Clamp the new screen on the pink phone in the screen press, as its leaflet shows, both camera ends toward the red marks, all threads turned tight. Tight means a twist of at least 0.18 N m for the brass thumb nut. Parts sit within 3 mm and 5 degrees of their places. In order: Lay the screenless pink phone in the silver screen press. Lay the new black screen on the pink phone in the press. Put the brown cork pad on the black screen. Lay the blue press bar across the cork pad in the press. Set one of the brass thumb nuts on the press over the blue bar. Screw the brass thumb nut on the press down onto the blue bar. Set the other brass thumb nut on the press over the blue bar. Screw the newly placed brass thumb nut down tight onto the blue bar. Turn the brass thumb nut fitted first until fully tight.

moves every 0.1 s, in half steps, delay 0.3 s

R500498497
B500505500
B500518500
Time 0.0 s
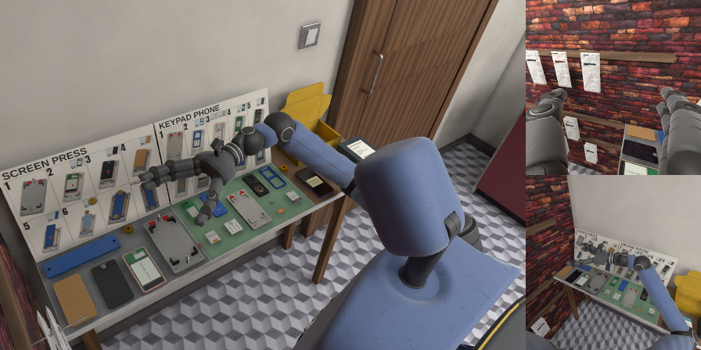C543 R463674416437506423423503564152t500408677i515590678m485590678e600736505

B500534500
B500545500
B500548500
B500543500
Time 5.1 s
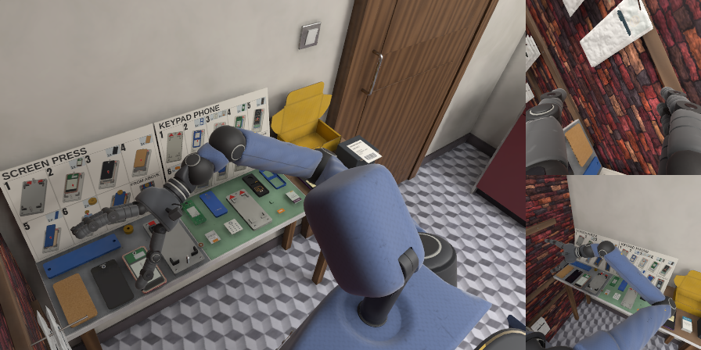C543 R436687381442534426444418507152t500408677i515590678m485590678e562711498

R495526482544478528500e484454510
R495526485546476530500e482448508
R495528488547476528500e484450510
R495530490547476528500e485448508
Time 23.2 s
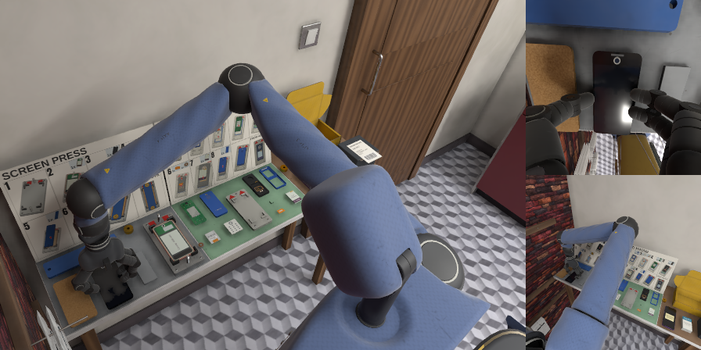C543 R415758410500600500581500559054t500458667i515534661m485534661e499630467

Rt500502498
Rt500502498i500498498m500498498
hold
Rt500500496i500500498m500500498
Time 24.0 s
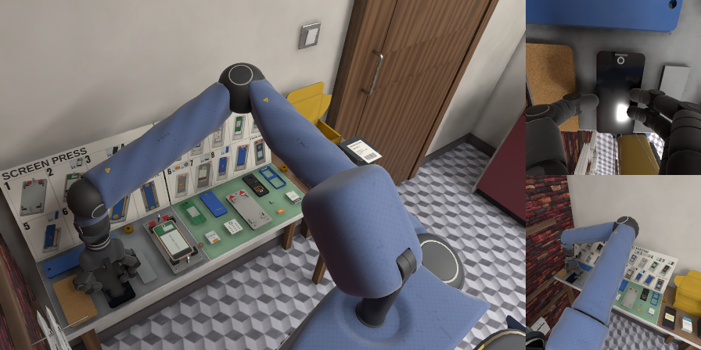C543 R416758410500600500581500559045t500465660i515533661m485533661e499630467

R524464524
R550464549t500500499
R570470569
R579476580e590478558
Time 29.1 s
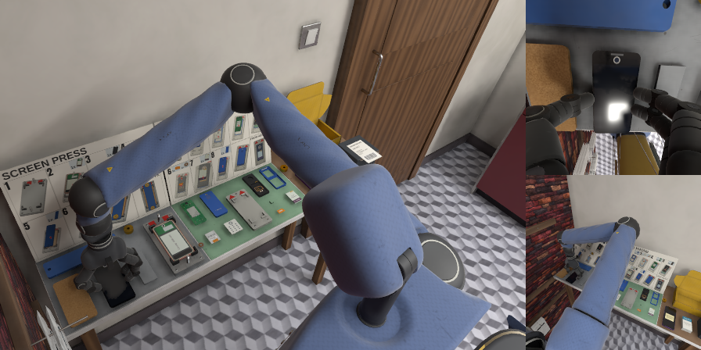C543 R417758411500600501581500559059t500457667i515539666m485539666e500631468

hold
Rm500497501
Rt500505499i500496498m500496498
Rt500506498i500495498m500495498
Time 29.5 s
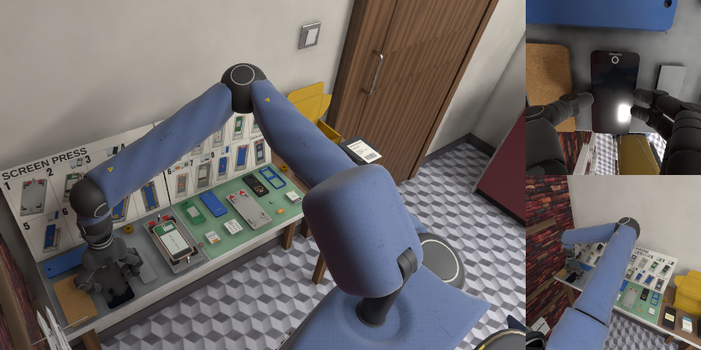C543 R417758411500600500581500559059t500458667i515539666m485539666e500631468

hold
hold
R506488502
R514472512
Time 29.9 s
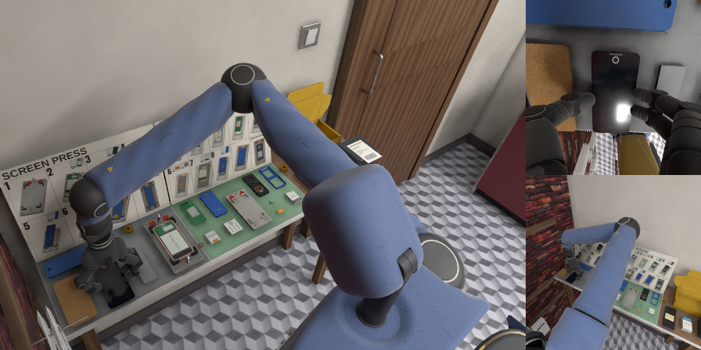C543 R417757411499600500581500559056t500460665i515539666m485539666e500631468

R536462534500498500500
R559464557
R574470576
R580476581e593480555
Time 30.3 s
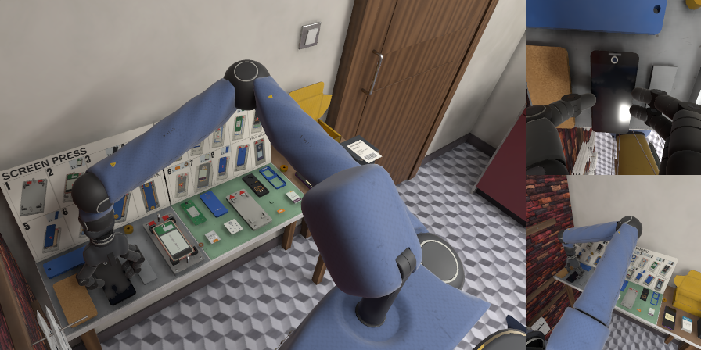C543 R420753414499600500580500559054t500461666i515538666m485538666e505628471

R583482584e596484552
R582488582e595490549
R576494577e591496545
R568502568
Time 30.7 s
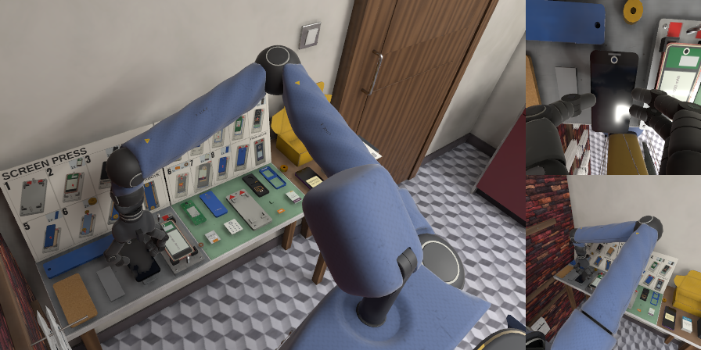C543 R437749432499600500580501560054t500461666i515537666m485537665e525623484

R550510549
R527514527
R511510509
R502504501
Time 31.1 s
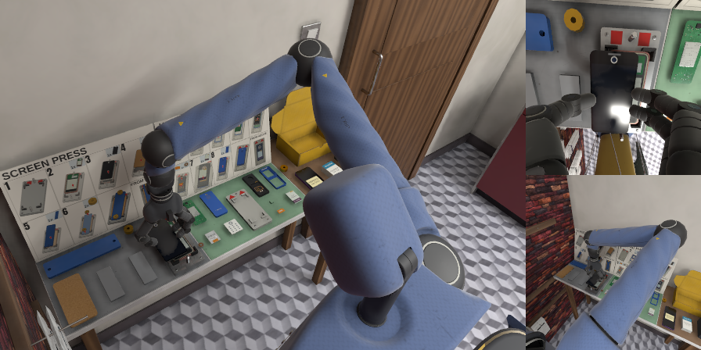C543 R451749447499600500580501560054t500461666i515537666m485537665e542623492

R500502497
hold
hold
hold
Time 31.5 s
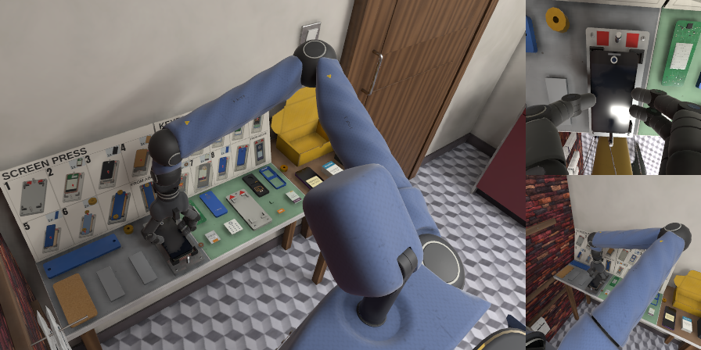C543 R452751449499600500580500560054t500461666i515537666m485537665e543624493

R500498497
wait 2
R502500501
R503504503
R503506503
R501506498
R500506497
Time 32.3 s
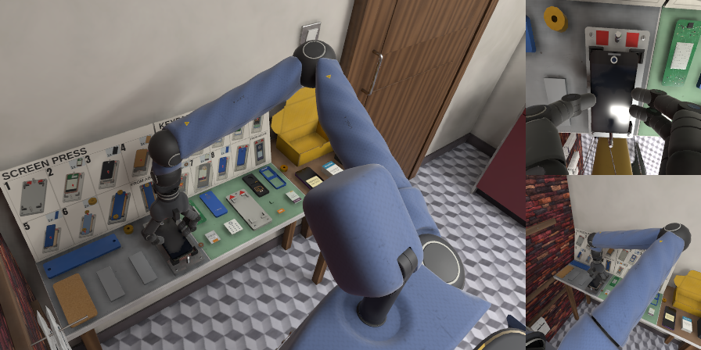C543 R452752449500600500580500560054t500461666i515537666m485537665e543625493

R501504496
R501502496
hold
hold
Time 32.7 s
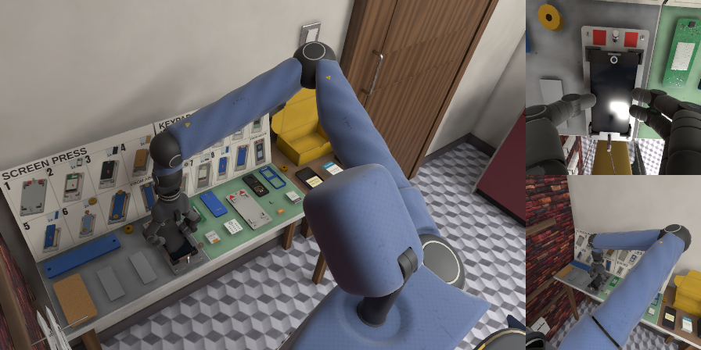C543 R453753449499600500580500560054t500461665i515537665m485537665e543626493

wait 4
R500498497t500503500i500497500m500497500
Rt500501501i500500502m500500502
R498496496t500498503i500503504m500503504
R497494495t500496504i500504505m500504505
R497480495500498500500
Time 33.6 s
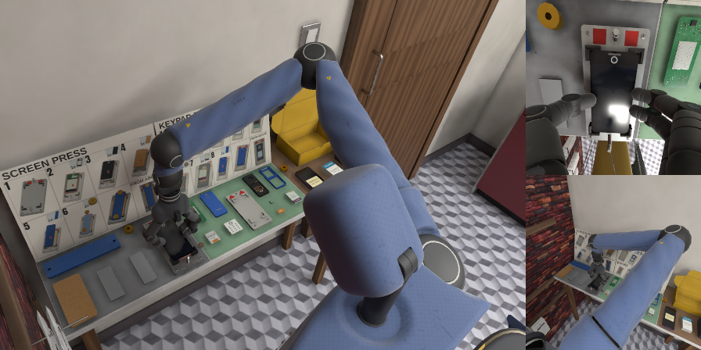C543 R453753449499600500580501560054t500461666i515538666m485538666e543626493

R495464493502498504500t500496502i500503504m500503504
R483460480507500519500t500492507i500508507m500508507
R468468464512500537500i500506506m500506506e530494508
R456476450517500550500i500505505m500505505e526502510
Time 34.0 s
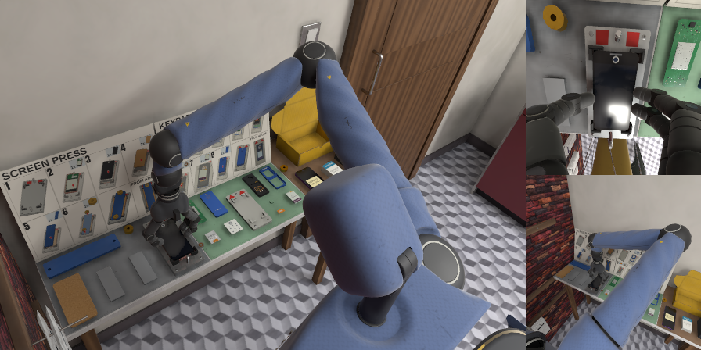C543 R452750448498600500580501560062t500457670i515542671m485542671e544624493

R445480441521500555500t500497502
R431484427519500554500i500501501
R417486416516500549500
R409494410509500532500e404520467
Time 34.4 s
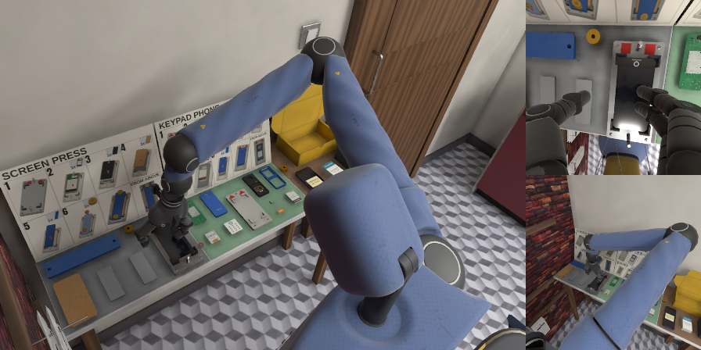C543 R443744440467594511577519561077t500450676i515549678m485549678e547623494

R402500406e383508448
R399506406498500496500e374502432
R401510410495500482500e376506426
R407514421488500465500e384510423
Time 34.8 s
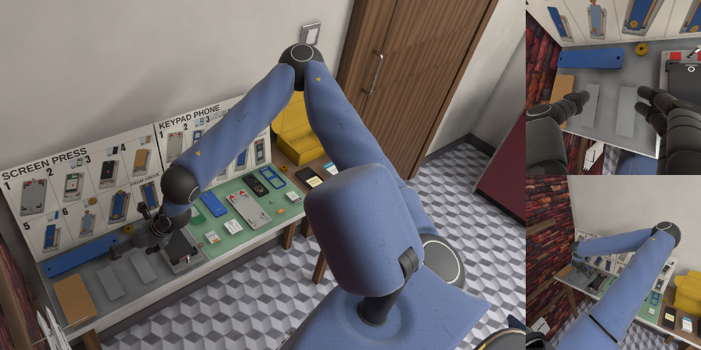C543 R424743422447583517571532563078t500449676i515549678m485549678e528625486

R416516429484500451500e387516417
R429518441482500447500e391520409
R440516450481500449500
R455510463485500460500
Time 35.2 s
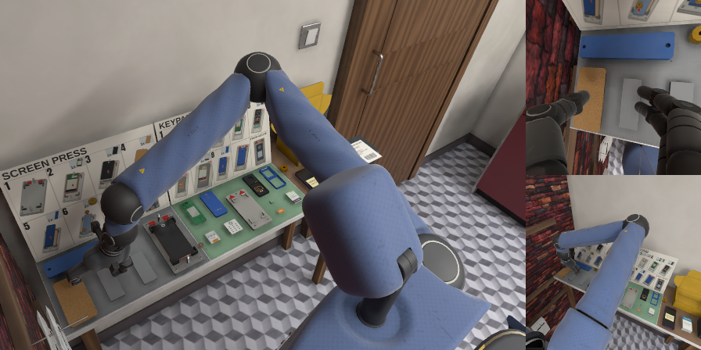C543 R405747405468594511577519561078t500449676i515549678m485549678e502627468

R471506475491500474500e443502434
R489504488496500486500e470482455
R497500495e489482477
hold
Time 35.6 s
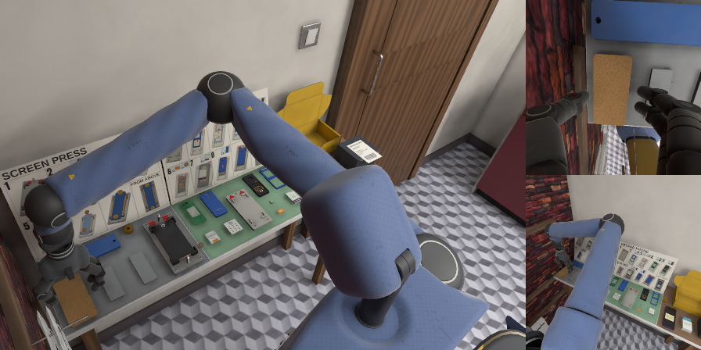C543 R396750397498600501580501560078t500449676i515549678m485549678e485629452

hold
hold
hold
R504508498
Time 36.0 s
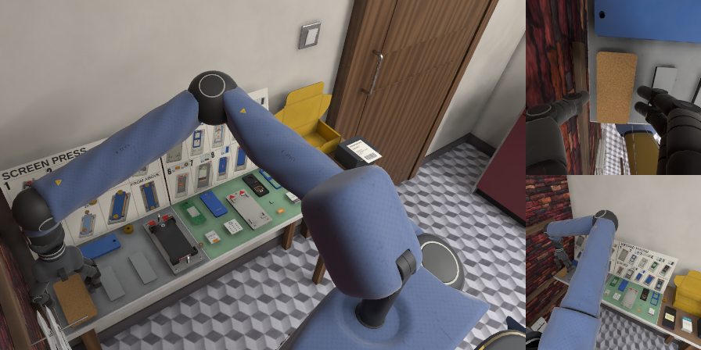C543 R395750396500600500580500560078t500449676i515549678m485549678e484626448

R506516500
R504522501
R502520501
R501518498
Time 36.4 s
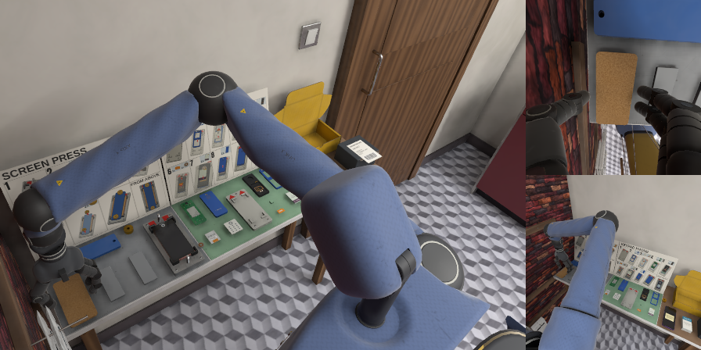C543 R396752396500600500580500560078t500449676i515549678m485549678e484628449

R500516497
R500510497
Rt500504499i500496498m500496498
Rt500505498i500495497m500495497
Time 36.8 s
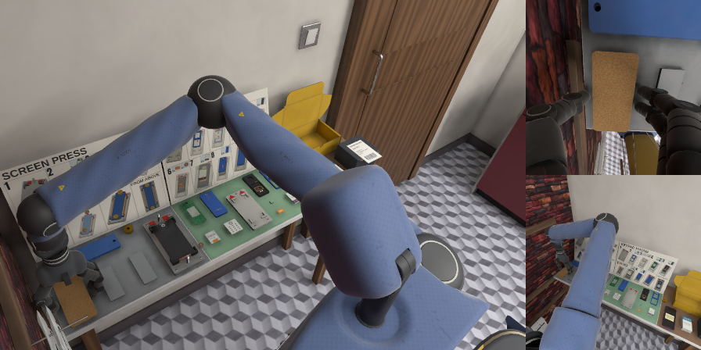C543 R396756397500600500580500560078t500449676i515550678m485549678e483630449

Rt500505497i500495497m500495497
Rt500502500i500497500m500497500
Rt500505500i500497501m500497501
Rt500507500i500495501m500496501
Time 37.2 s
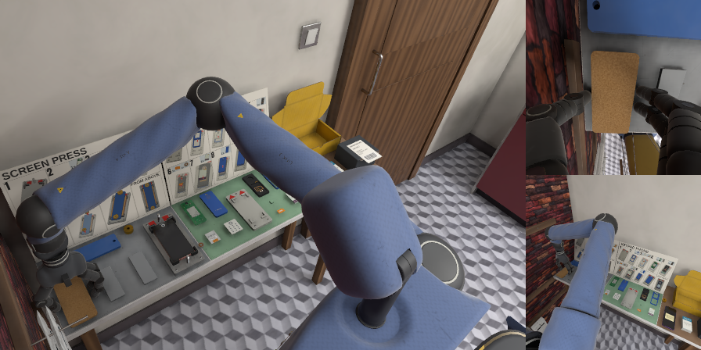C543 R396757397500600500580499560071t500452675i515546675m485546676e483631449

hold
Rt500507499m500495499
hold
Rm500497500
hold
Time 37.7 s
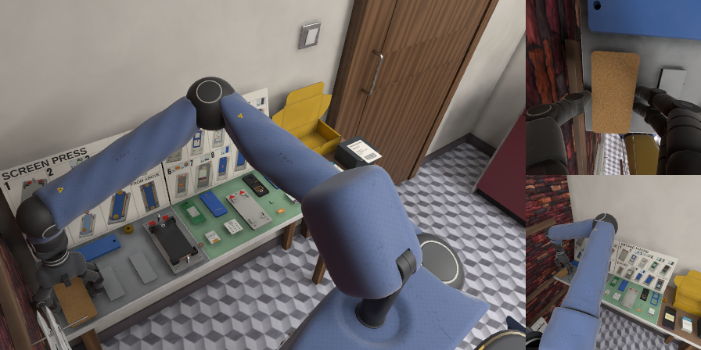C543 R395757397500600501580499560068t500453675i515544676m485544676e483630449

R503498500
R507486504
R518472513
R542466534
R566470555
R581476571
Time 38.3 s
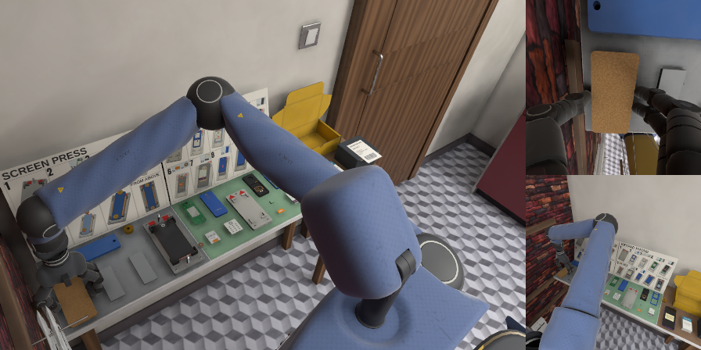C543 R396755397500600500580500560067t500454675i515544676m485544676e485629450

R587480576e583476573
R589484578
R587486576
R589488578
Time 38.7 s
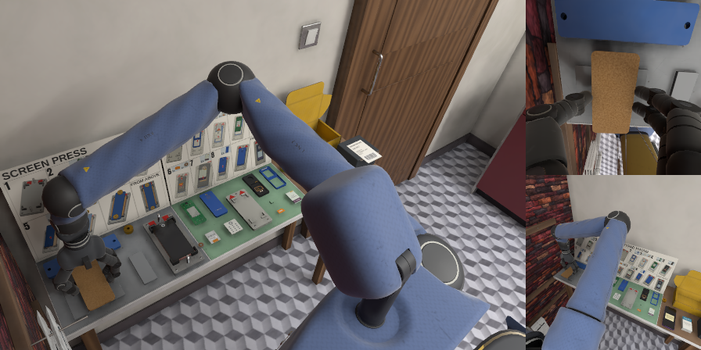C543 R410750410499600500580501560067t500454675i515544677m485544676e500623465

R589490578
R589494578
R586498575e593492549
R583500573e589494544
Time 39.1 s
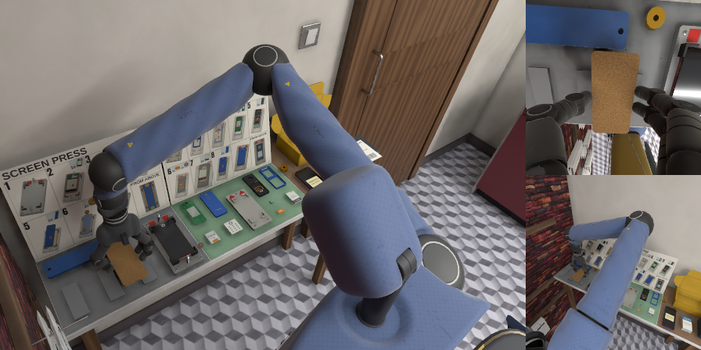C543 R429747427499600500580501560067t500454675i515544677m485544676e520620479

R572502560e579500537
R552510543e556508528
R530514524
R512510508
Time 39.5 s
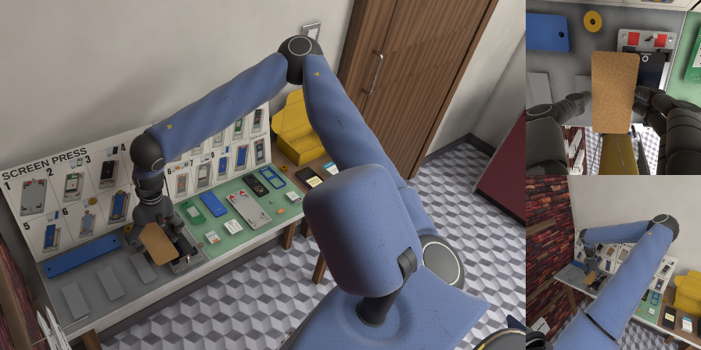C543 R447747444499600500580501560067t500454675i515544677m485544676e539619489

R503504500
R500500497
R500500497
hold
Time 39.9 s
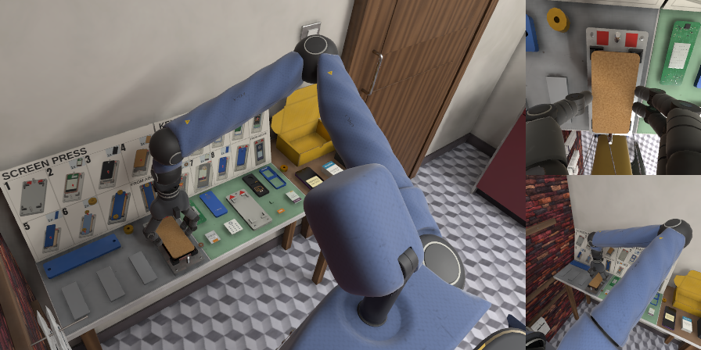C543 R452750449500600500580500560067t500454675i515544677m485544676e543620491

hold
hold
R497500500501500498500
R496502502503500497500
R497506500
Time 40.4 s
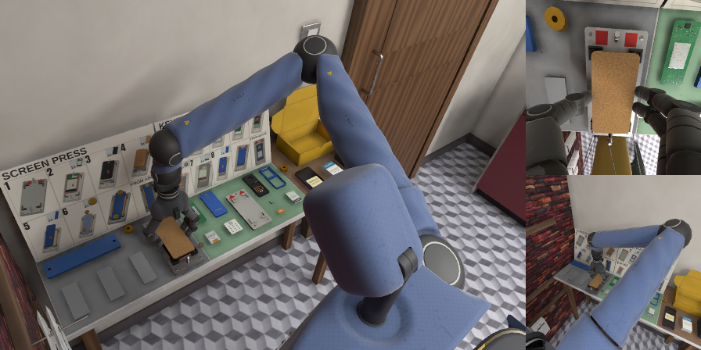C543 R452750449500600500580500560067t500454675i515544677m485544676e543620491

R500506497
R501504496
R501502496
hold
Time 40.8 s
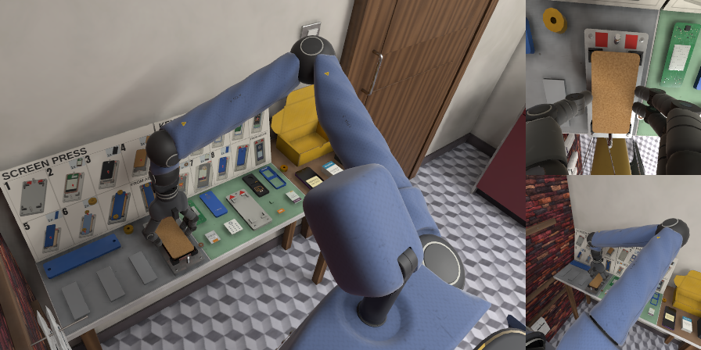C543 R452752449501600501580498560067t500454675i515544677m485544676e541621491

R501500496
hold
R500498497
hold
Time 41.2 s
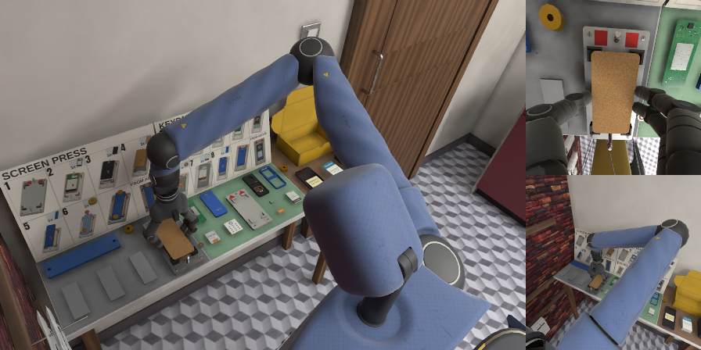C543 R452752449501600501580498560067t500454675i515544677m485544676e541621491

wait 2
Rt500503500i500498500m500498500
Rt500499500i500499500m500499500
Rt500498502i500502502m500502502
Rt500497502i500503502m500503502
Ri500503501m500503501
Rt500498500i500502500m500502500
Ri500502500m500502500
Ri500502500m500502500
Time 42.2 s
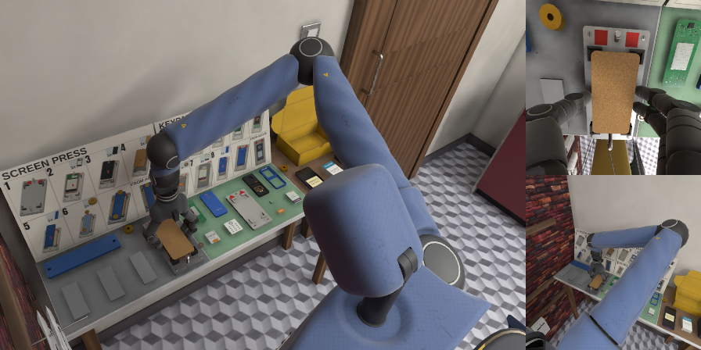C543 R452753449501600501580498560073t500451677i515547678m485547678e541621491

Rt500499500
hold
R500488497i500501500m500501500
R500470497
R500458497
R501458498
R501468498
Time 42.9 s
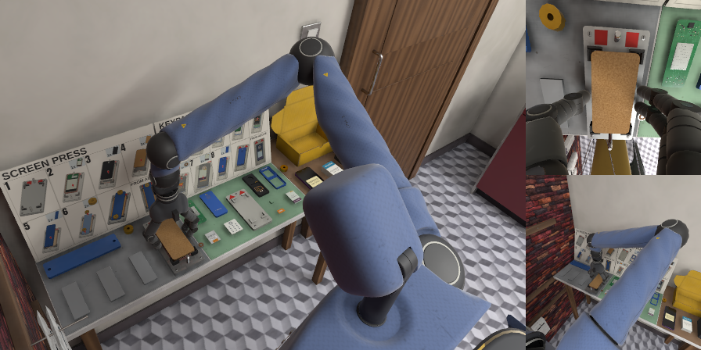C543 R452751449501600501580498560077t500449677i515549678m485549678e541620491

hold
hold
hold
hold
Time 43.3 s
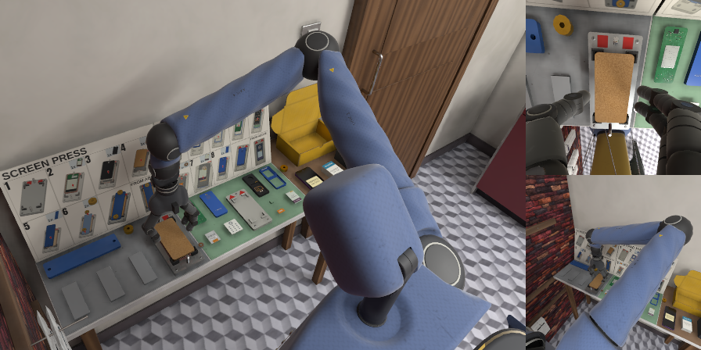C543 R452744449501600501580499560077t500449677i515549678m485549678e543616490

R500496497i500501500
Rt500493502i500507502m500506502
Rt500484504i500520503m500516503
Rt500467502i500527502m500533501
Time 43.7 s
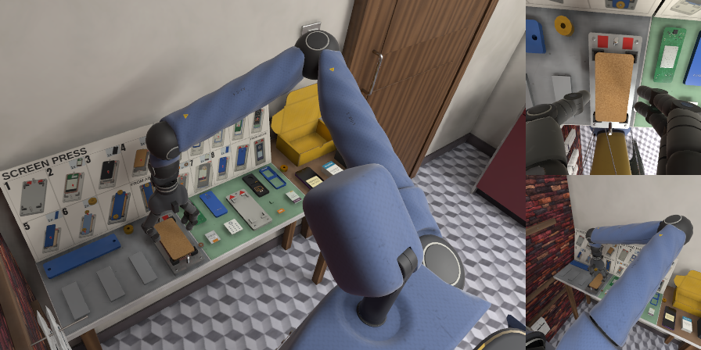C543 R452744449501600501580498560077t500449677i515549678m485549678e543616490

Rt500469499i500534498m500533499
Rt500477497m500522498
Rt500489497m500513497
Rt500493498
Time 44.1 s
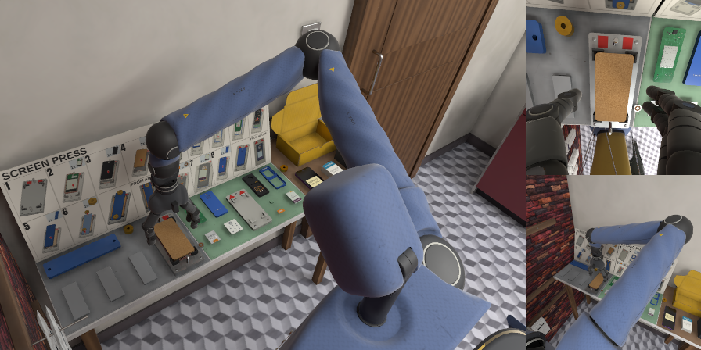C543 R452744449501600501580498560134t500420680i515576681m485578681e543616490

Rm500504499
Rt500498500
R498498496502500501500t500505500i500496500m500495500
R492496493505494510500t500513500i500489500m500488500
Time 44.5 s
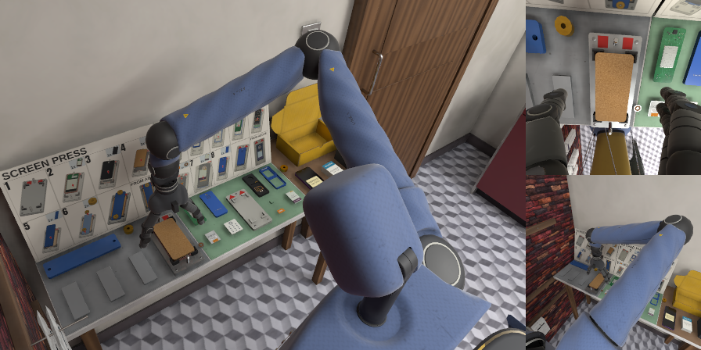C543 R452744449501600501580498560152t500408677i515590678m485590678e543616490

R484492488510484519500i500489500m500488500
R473488485518474531500t500510499i500490499m500489499e523490504
R463486478525466541500t500508500i500490500m500489500
R454484476530462545500t500507500i500489500m500489500
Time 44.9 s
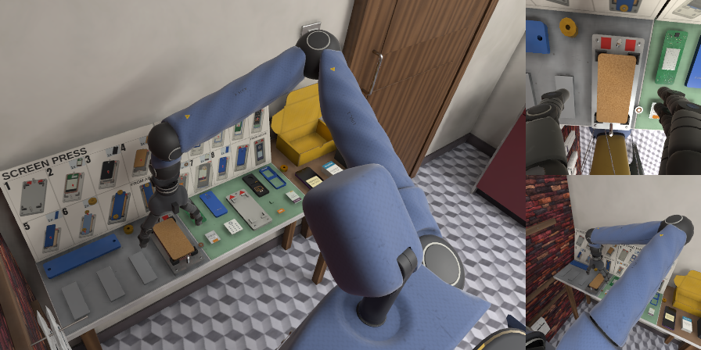C543 R450743448494600504577502564139t500418677i515580679m485580678e545616490

R449486474534456543500t500506500i500488500m500488500
R431490469538446536500t500506500i500489500m500488500
R415496463543436524500t500507500i500491500m500495500e455514487
R397502457547428504500t500508500i500496500m500495500e420502467
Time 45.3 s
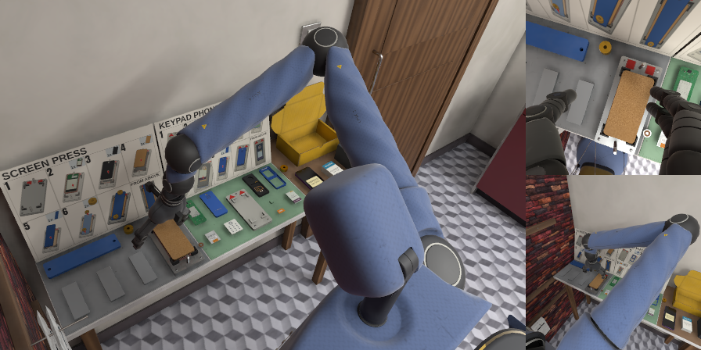C543 R440741444463591518555506583118t500427677i515568678m485567678e547615491

R386508454546422484500t500508500i500497500e396492449
R392514456532428467500t500498500e396492443
R407516466517436456500t500501500i500495500m500495500e401490437
R425518474504446450500t500503500i500499500m500499500
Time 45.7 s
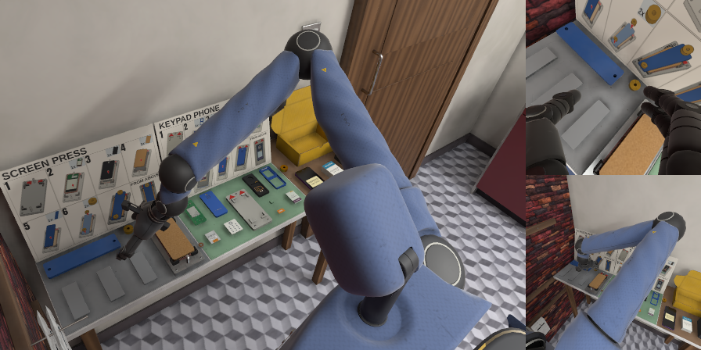C543 R420741436449583522507479598102t500436677i515560678m485560678e531614483

R435518477495454448500t500504500i500499500m500498500
R445518481490464451500t500507500i500497500m500497500
R451516483489470455500t500502500i500501500m500502500e401514419
R457512486492478467500m500502500e412496409
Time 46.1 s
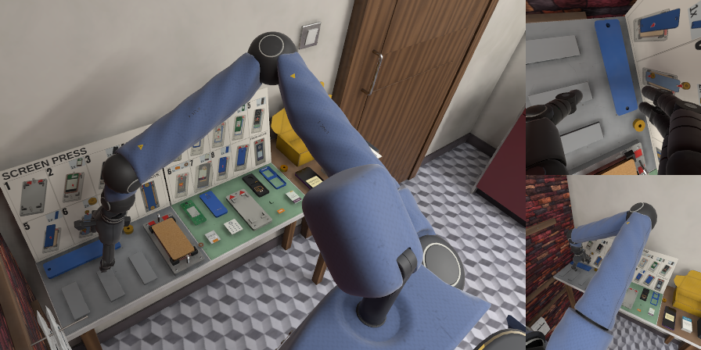C543 R403746430474596510459479589097t500438677i515558678m485557678e510613469

R457506491496486480500e429474405
R469500496499494492500e454476431
hold
R500500500
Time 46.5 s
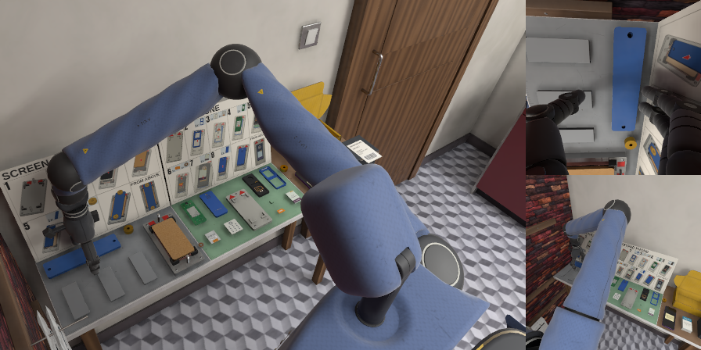C543 R394750427498600501441498581095t500440677i515558678m485558678e492611450

hold
hold
R500498497
hold
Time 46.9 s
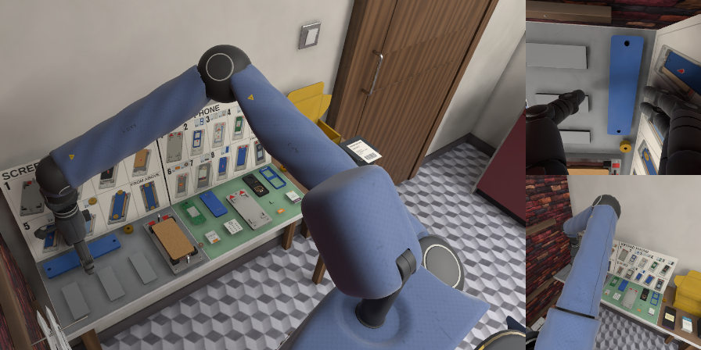C543 R392750427499600502441498580095t500440677i515558678m485558678e490610446

hold
R500500497
R501510498
R501522498500498500500
R501528498
R501526498
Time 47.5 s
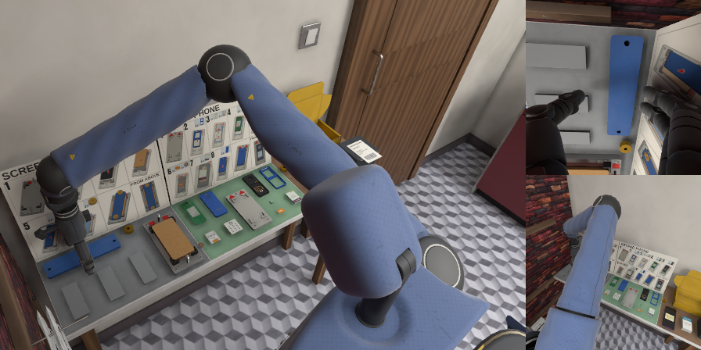C543 R392750427498600502441498580095t500440677i515558678m485558678e490610446

R503516497
hold
hold
Rt500504500i500496500m500496500
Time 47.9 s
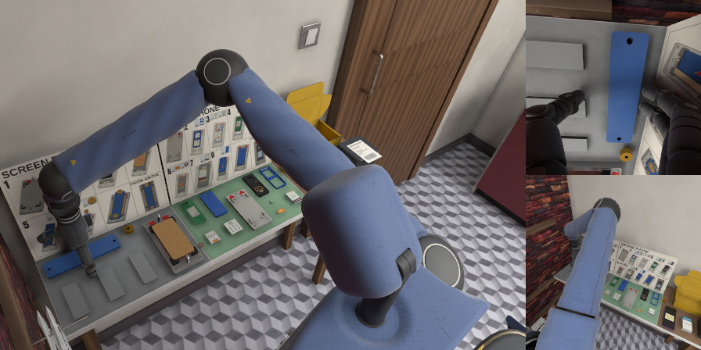C543 R392756427499600502440498580095t500440677i515558678m485557678e489613447

Rt500505500m500495500
Ri500495500
Rt500503500i500495500m500501500
Rt500503500i500495500m500501500
R500498497t500504500i500501500
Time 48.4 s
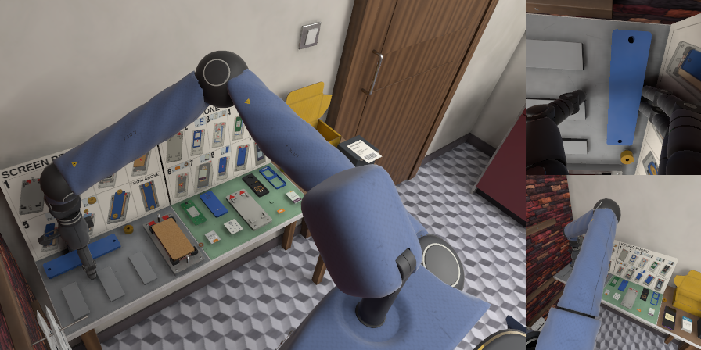C543 R393756427499600502440498580089t500443677i515555678m485555678e489614447

Rt500504500i500501500
Rt500504500
Rt500505500
Rt500505500
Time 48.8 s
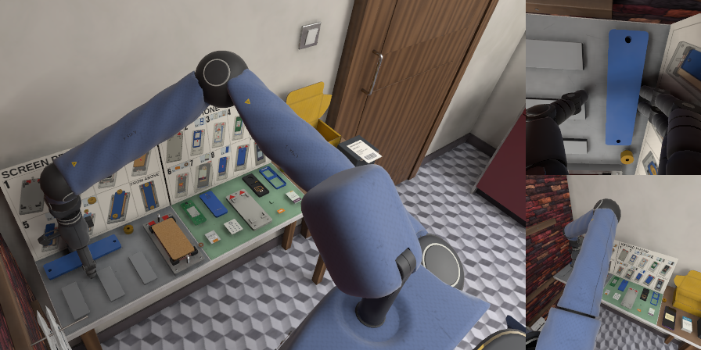C543 R393756427499600502440498580084t500447677i515554678m485555678e489614447

Rt500505500
Rt500505500
Rt500505500
Rt500505500
Rt500505500
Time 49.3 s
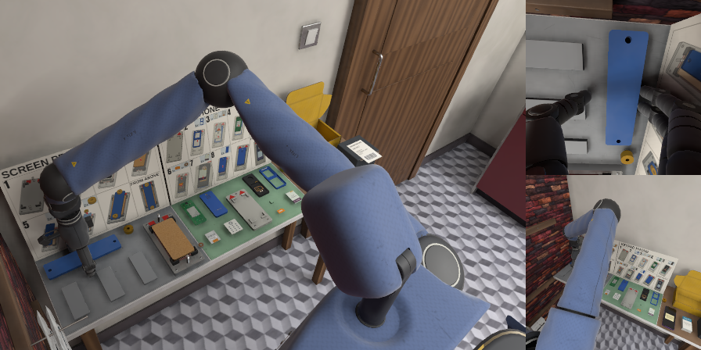C543 R393756427499600501440498580080t500452677i515554678m485555678e489614447

Rt500505500
Rt500505500
Rt500505500
Rt500506500
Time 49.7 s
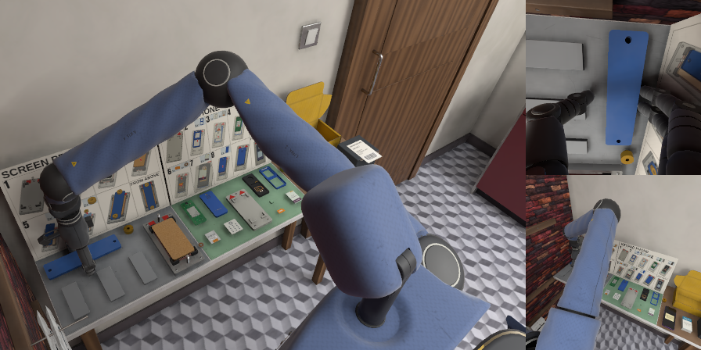C543 R393756427499600501440498580075t500457677i515554678m485555678e489614447

Rt500506500
Rt500506500
Rt500506500
Rt500506500
